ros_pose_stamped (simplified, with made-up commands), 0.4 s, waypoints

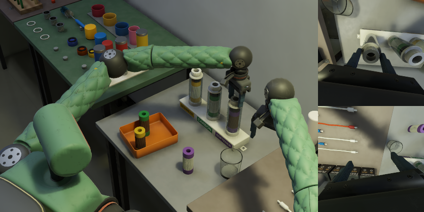R 591 -453 233, 0 0 -100, 0 100 0, 110. L 838 -206 126, 0 0 -100, 45 89 0, 54. Camera -467 -785 1292, 61 45 -65, 58 -81 -2
right_pose: {position: {x: 0.5913, y: -0.4535, z: 0.2328}, orientation: {x: 0.000, y: -1.000, z: -0.001, w: 0.001}}
right_gripper: {position: 0.1100}
left_pose: {position: {x: 0.8379, y: -0.2058, z: 0.1261}, orientation: {x: 0.234, y: 0.972, z: 0.000, w: 0.001}}
left_gripper: {position: 0.0543}

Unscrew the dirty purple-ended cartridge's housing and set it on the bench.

right_pose: {position: {x: 0.5912, y: -0.4536, z: 0.2327}, orientation: {x: 0.000, y: -1.000, z: 0.000, w: 0.001}}
left_pose: {position: {x: 0.8375, y: -0.2067, z: 0.1260}, orientation: {x: 0.250, y: 0.968, z: 0.001, w: 0.000}}
left_gripper: {position: 0.0303}
